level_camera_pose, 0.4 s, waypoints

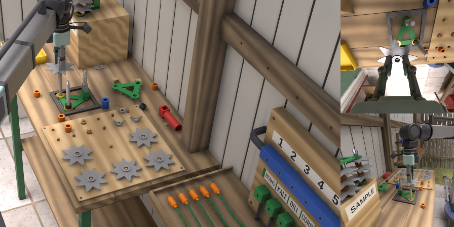R -267 1069 1591, -1 100 0, 43 0 -90, 25. Base. Camera 1184, 6 62 79, 100 -10 0
R433767648499600500543500410025 B500500500

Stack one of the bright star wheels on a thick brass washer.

R433779648499600501543501410012
